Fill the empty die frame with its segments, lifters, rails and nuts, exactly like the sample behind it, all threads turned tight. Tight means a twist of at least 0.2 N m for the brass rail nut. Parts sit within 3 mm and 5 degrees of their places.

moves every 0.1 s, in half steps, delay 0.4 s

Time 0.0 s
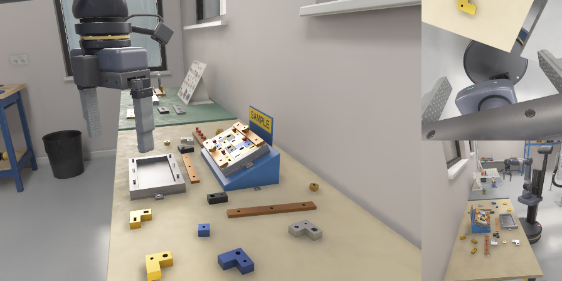C519 R468543357500600499578500438110e402488306

hold
R500494500
R500482500e500482500
R499466498e500464500
R500452497e500456500
R500448497e500458500
R500452500e500458500
R500456500e500458500
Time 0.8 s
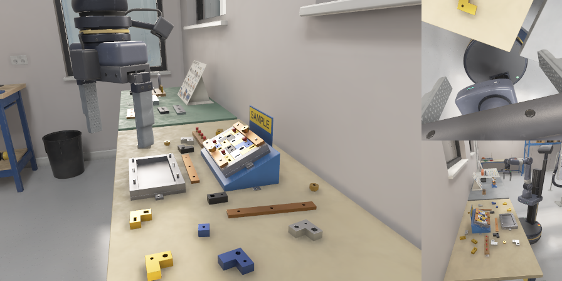C519 R468540357500600499578500438110e402487306

R500458500e500458500
R502464499e500458500
R500478500e499464498
hold
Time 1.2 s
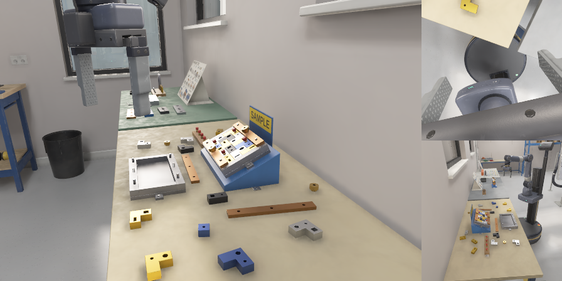C519 R468529357500600499578500438110e402478306

hold
hold
R500498497
hold
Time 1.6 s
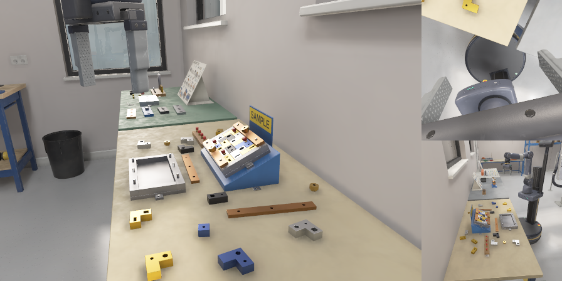C519 R468523357500600499578500438110e402469306

B501501499
B502505497
B505510495
B508516491
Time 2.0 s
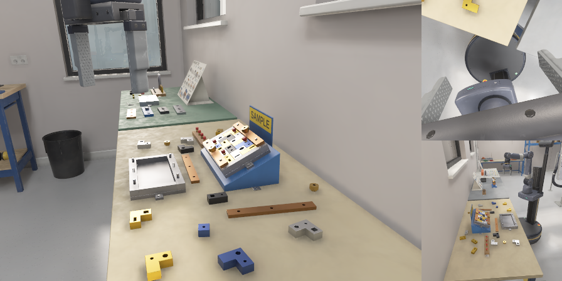C519 R468523357500600499578500438110e402469306

B511521488
B514527485
B516532482
B519536479
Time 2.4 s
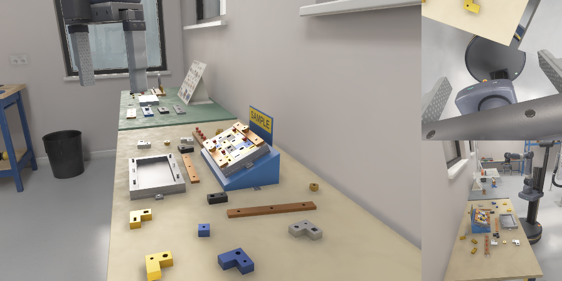C519 R468523359500600499578500437110e401469308

B522541476
B524545474
B526549472
B527552470
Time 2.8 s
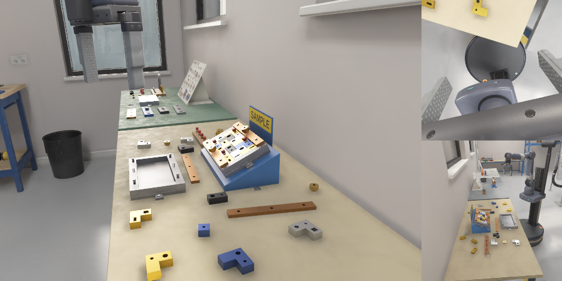C519 R466523367500600499574500433110e397469319

B529555468
B531558467
B533560465
B534562464
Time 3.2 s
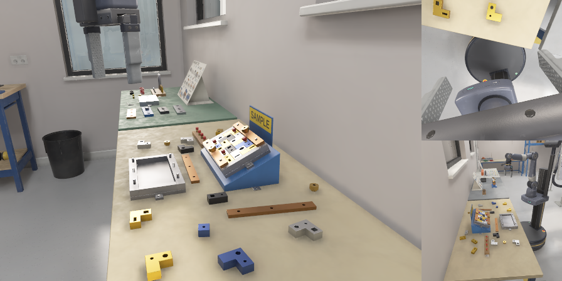C519 R463523382500600499569500427110e390469338

B534563464
B535565463
B535565462
B534563463
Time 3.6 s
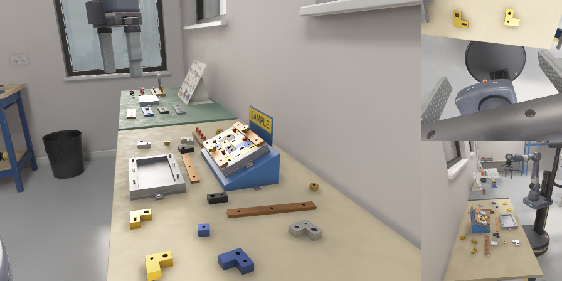C519 R461523400500600499561500421110e385469364

B535564463
B534563464
B533561465
B531558466
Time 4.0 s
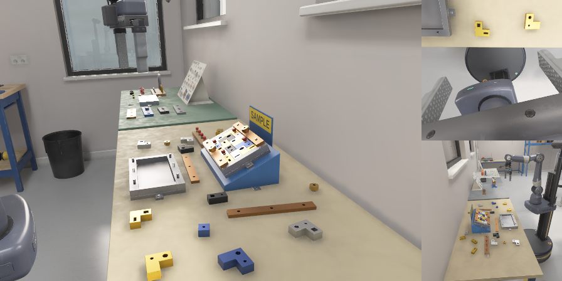C519 R461523421499600499551500414110e381469393

B530555468
B529553469
B526550472
B524547473
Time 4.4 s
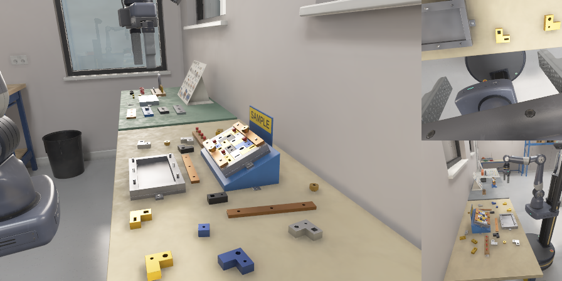C519 R464523440499600499542500409110e381469422

B522541476
B520537479
B517532482
B514528484
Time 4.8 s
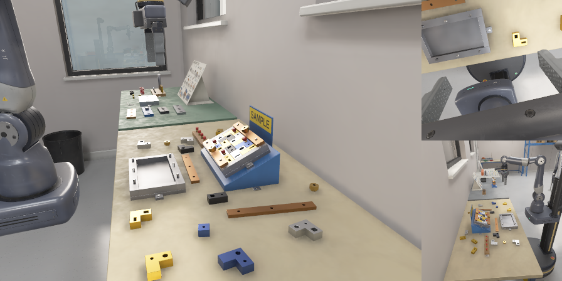C519 R467523457499600499533500406110e384469446

B511522487
B509517490
B506512493
hold
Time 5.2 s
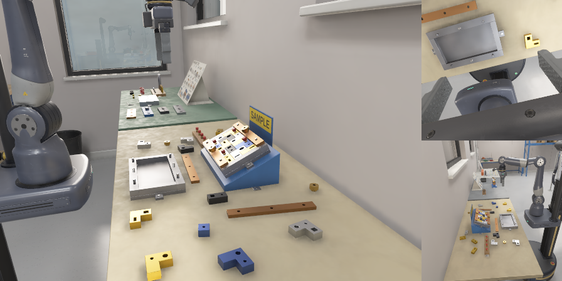C519 R471523467499600499527500404110e387469463

hold
hold
hold
hold
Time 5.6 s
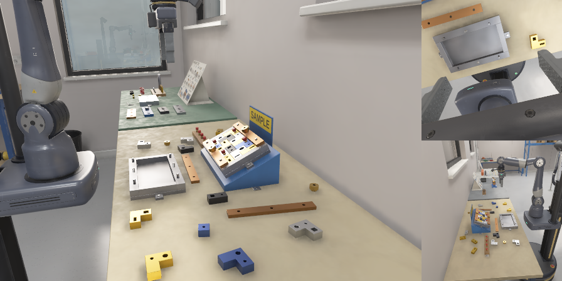C519 R473523472499600499525500403110e389469471

R500500473500488500475
R499500441500476500500
R499500406500470500500
R499498381500468500500
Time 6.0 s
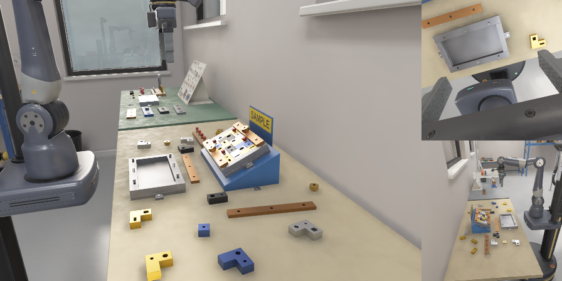C519 R472523471499600500525500403110e389469471

R497498370500468500500
R497500365497466500500
R497504362497464500500
R498508364497464500500
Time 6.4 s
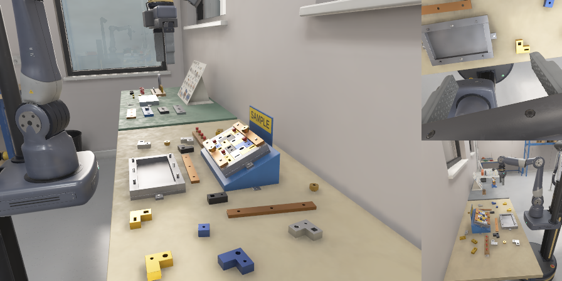C519 R473523456499600500542500409088e389469470

R499524368498464501500
R498546377498462501500
R497572390499460498500
R498592404499460498500
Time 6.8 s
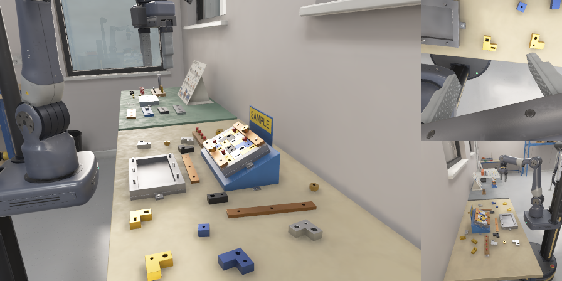C519 R472523427500600500564500423085e395470464

R500608423497462500500
R501620437497462500500
R498628451497462500500
R500628463497462500500
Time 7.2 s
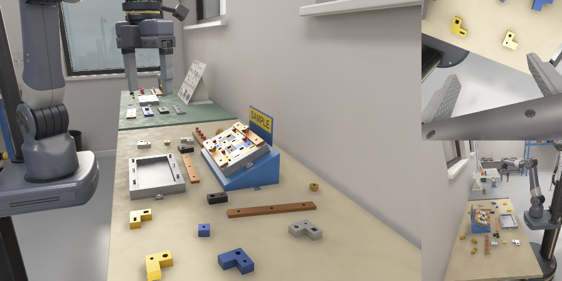C519 R472535402500600501583501445085e404473453

R500632473500462500500
R500632480500462500500
R501636484497464500500
R500628490497466500500
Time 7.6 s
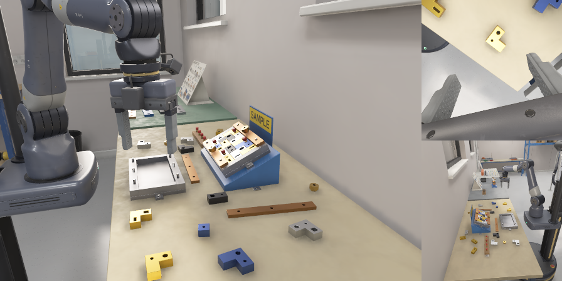C519 R472561389500600500596500471085e410478444

R499616496499466498500
R499596498499468498500
R500570500500470500500
R500546500500474500500
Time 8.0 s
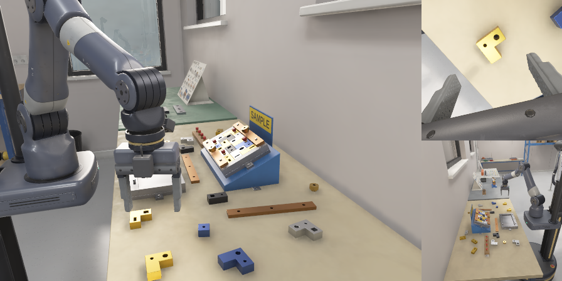C519 R472590384499600500600501498085e419486434

R500520500499484498500
R498506501
hold
hold
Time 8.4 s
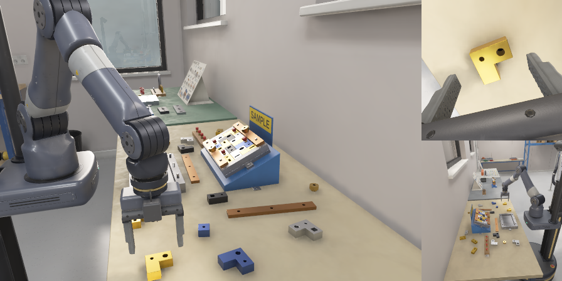C519 R472609384499600501598500522085e426494427

hold
R500498503
R500496503
hold
R498498501
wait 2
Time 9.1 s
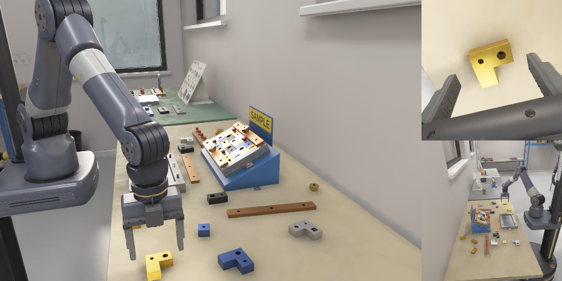C519 R472611384500600500596500526085e426495426

R499512506500498500487
R498526511500498500480
R499532508
R500526503
R498516501
hold
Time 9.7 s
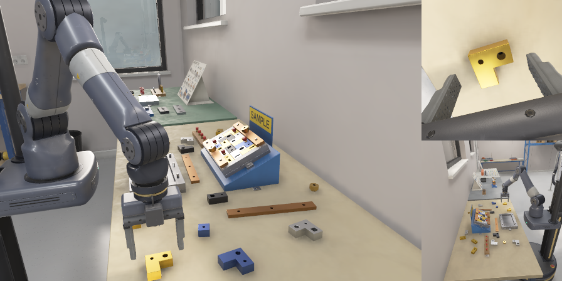C519 R472612384500600500596500527081e427495427

hold
R500498500500500500460
R500498500500500500460
R498498501500500500460
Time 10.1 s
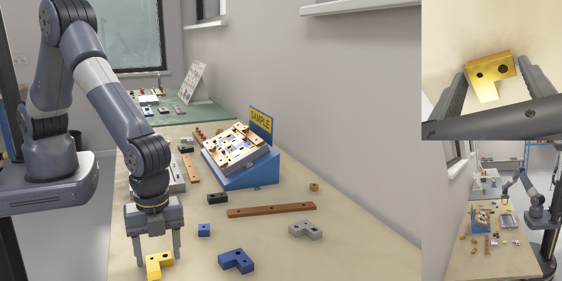C519 R472617385500600500596500527065e429498425

R498498501500500500460
R498498501500500500490
R498498501500500500490
R498498501500500500490
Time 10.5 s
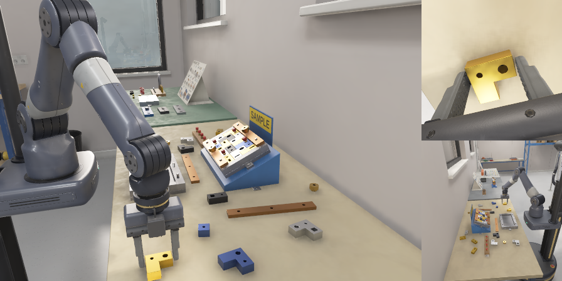C519 R472617385500600500596500527056e429498425

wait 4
R498472504500508500500
R498444517500516500500
R493430555500524500500
R486432595500532500500
R484450622500540500500
R482470633500542500500
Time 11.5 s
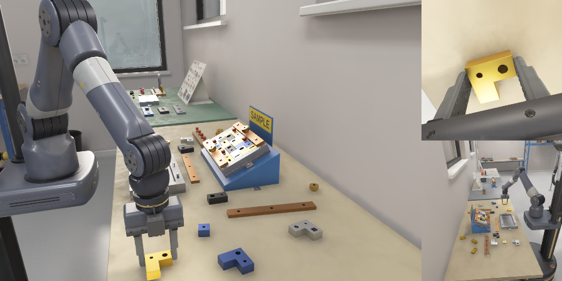C519 R472616386500600500597500525055e428497426

R483486638500544500500
R481494639502544499500
R481498642503546500500
R483498640503548500500
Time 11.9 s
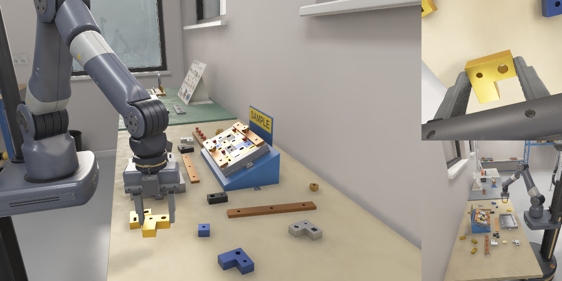C519 R470603403500600500600500502055e421485440

R483498640503548500500
R483498640503548500500
R481498639501548502500
R481498639503548500500
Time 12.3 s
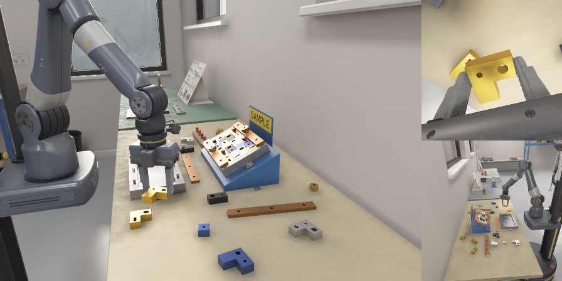C519 R465601433500600499595500469055e416477455

R481498639503546500500
R482498636503544500500
R481500639503544500500
R482502636503542500500
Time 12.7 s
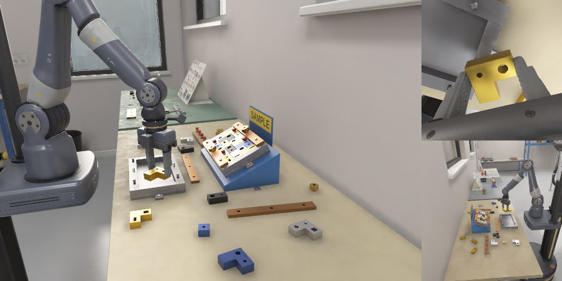C519 R462601463500600499578500437055e412474468

R484508619501540502500
R486518598501536502500
R493528558503526500500
R500532523503516500500
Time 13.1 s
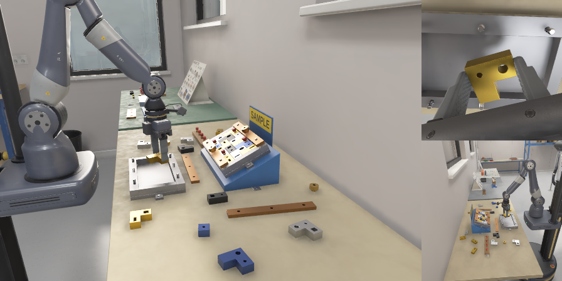C519 R457601493500600499552499414055e410474479

R501520504
R500506500
hold
hold
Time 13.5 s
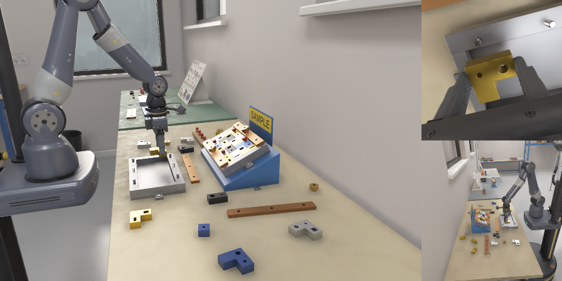C519 R455605513500600499528499404055e413477490

hold
hold
R500498497
R499498496
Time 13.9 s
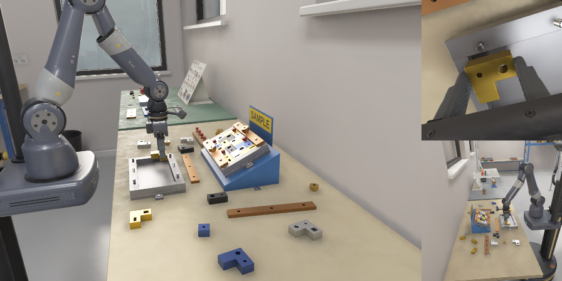C519 R455608514500600500526500403055e415478491

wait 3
R502498499
hold
R502502499
R500508500
R500514500
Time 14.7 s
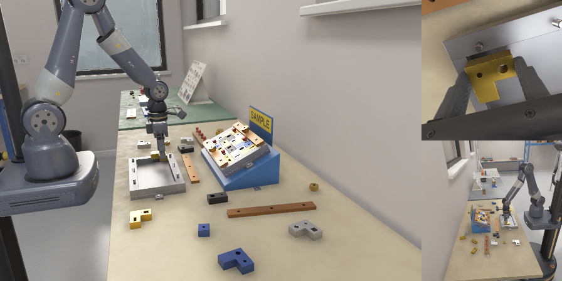C519 R455608513500600500526500403055e416478491

R501514502
R501510502
R500506500
hold
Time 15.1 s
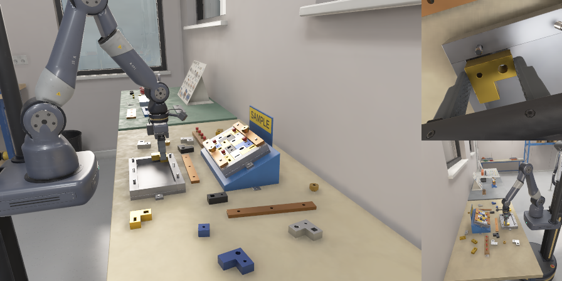C519 R455610514500600500526500403055e417479492

R498500501
hold
hold
R498502501500500500510
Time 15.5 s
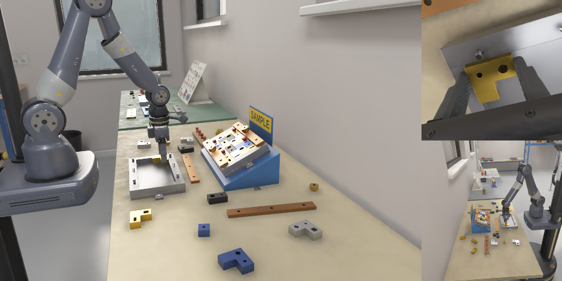C519 R456612514500600500526500403055e419480493

R498502501500500500505
hold
hold
R499502498
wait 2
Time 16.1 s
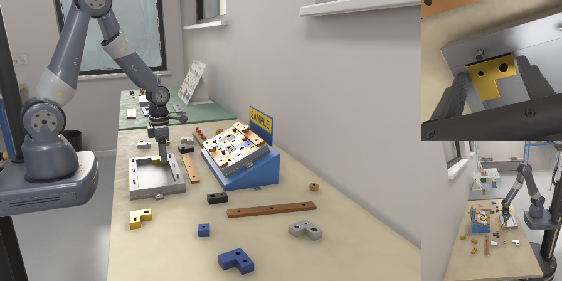C519 R456612514500600500526500403061e419480493

R500478503499510498497
R502456513499522498500
R512456543500542500500
R523474575501560502500
R528488594501572502500
R528494594500576500500
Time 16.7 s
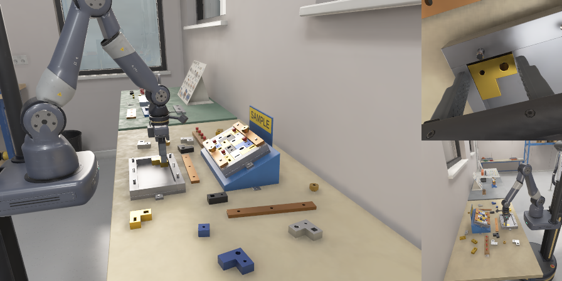C519 R456611514500600500523500403058e418480493

R528500594500580500500
R528504594503582500500
R526510588503580500500
R523518575502576499500
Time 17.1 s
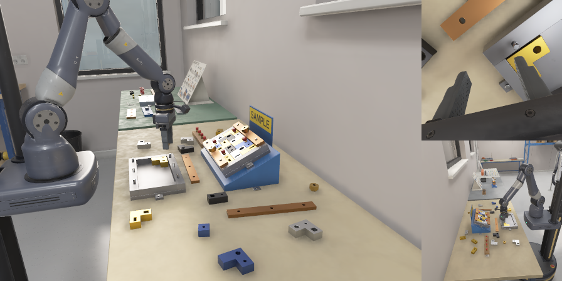C519 R460604529500600500482500402057e416480497

R517524552502572499500
R508526527502562499500
R502516509502538499500
hold
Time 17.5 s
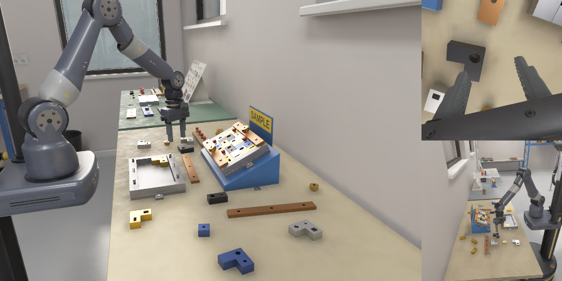C519 R466605549500600499429499429057e421488509

hold
R500498497500500500500
hold
R499508496501500502487
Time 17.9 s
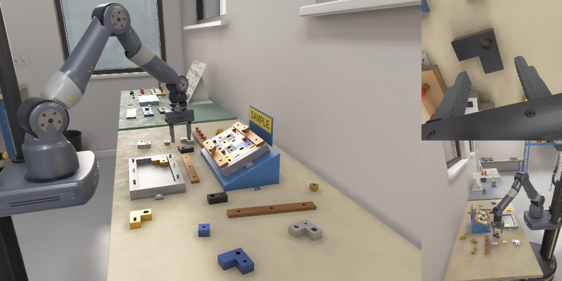C519 R468610557500600499406500466057e424493515

R498526497
R498534497500498500485
R499526498
R499512498
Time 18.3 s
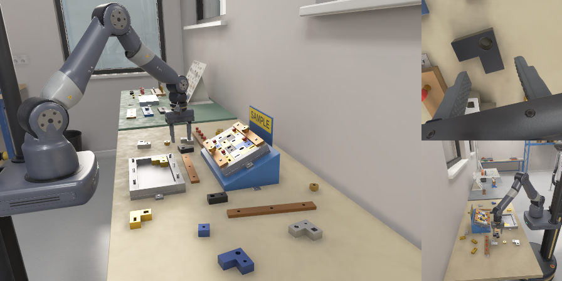C519 R468610557500600499406500466057e425493515

R499504498502500499500
hold
hold
R500498497500500500462
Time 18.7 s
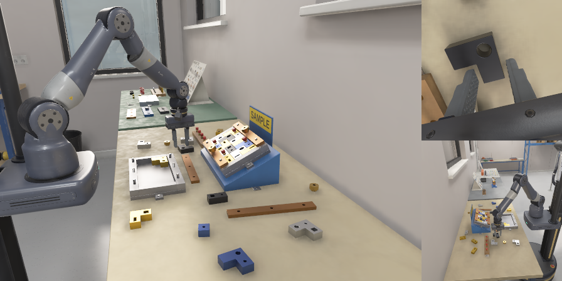C519 R468616557500600499406499466038e427496517

hold
hold
hold
hold
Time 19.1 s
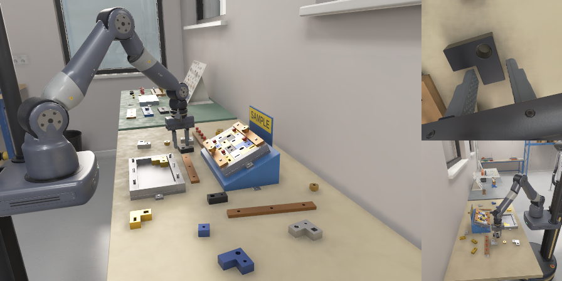C519 R468617557500600500406500466038e427496517

hold
R498476497500486500500
R497454492500470500500
R493442480502452499500
R490444467500436500500
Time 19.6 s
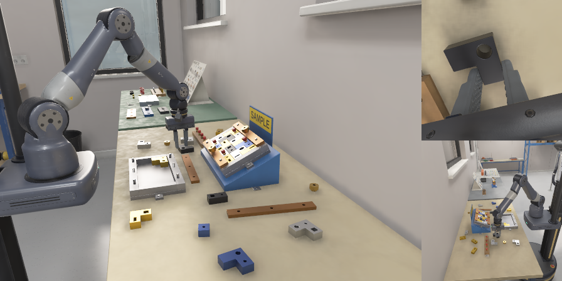C519 R468617557500600500406500466027e427496517

R486456455499426498500
R483468448499420498500
R483476443500418500500
R481482442500414500500
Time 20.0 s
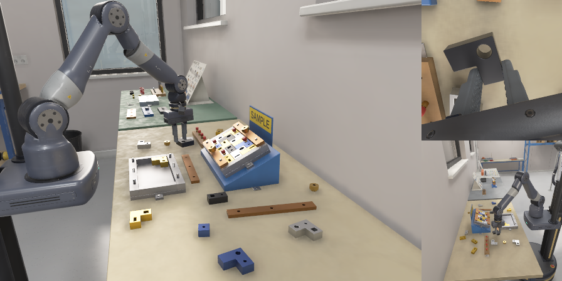C519 R467608554500600500419500441027e424492513

R480488440499410498500
R482490439499410498500
R482494439499410498500
R481496437499410498500
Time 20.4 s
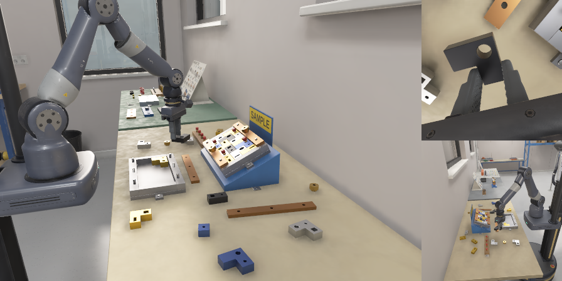C519 R464602543500600501468500405027e419484505

R480496440499410498500
R480496440500408500500
R482496439500410500500
R481498437499412498500
